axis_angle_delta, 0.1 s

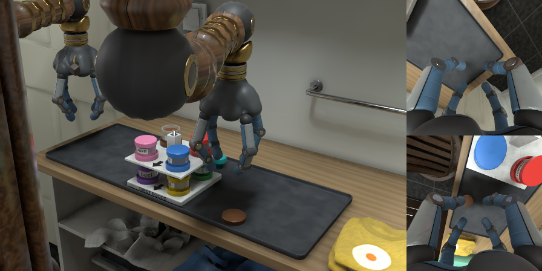R 466 -132 129, 0 0 -100, 86 -50 0, 62, tips 0 -41 179, 41 0 179, 0 40 178, -40 0 179. L 540 347 123, 0 0 -100, -100 9 0, 62, tips 0 41 179, 41 0 178, 0 -40 179, -40 0 178. Base. Camera -342 -539 571, 80 46 -39, 50 -86 1

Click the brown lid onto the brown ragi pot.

right position: -1.9 -2.4 -3.2; rotation: -0.04 0.02 -1.00 7.0; gripper: 6.2; thumb: 0.0 0.1 0.0; index: 0.0 0.0 0.0; middle: 0.0 0.0 0.0; ring: 0.0 0.0 0.0
left position: 0.0 0.0 0.0; rotation: 1.00 0.08 0.02 0.1; gripper: 6.2; thumb: 0.0 0.0 0.0; index: -0.1 0.0 0.0; middle: 0.0 0.0 0.0; ring: 0.1 0.0 0.0
base: 0.0 0.0 0.0
